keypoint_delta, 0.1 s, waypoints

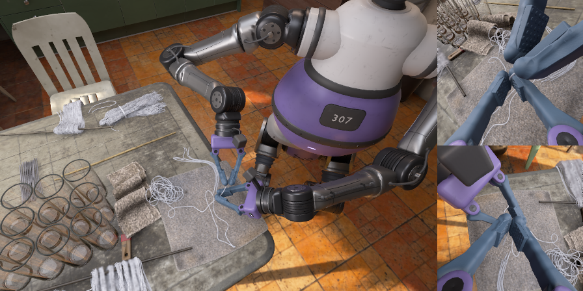R 37 569 317, 3 71 -71, -100 0 -4, 0. L 20 622 295, -82 48 29, 34 0 94, 0. Camera 725, 2 80 60, 100 -2 0

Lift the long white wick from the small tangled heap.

R500500500505500500496500500 L501500501499500498499500498
